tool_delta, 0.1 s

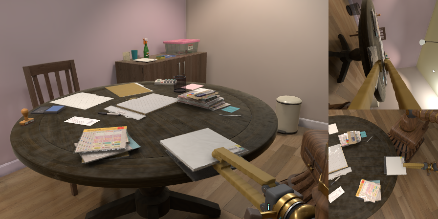R 144 366 616, -39 2 92, -1 -100 2, 7. Camera 1131, -1 33 94, 100 3 0

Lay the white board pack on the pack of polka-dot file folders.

R501529539501501500493
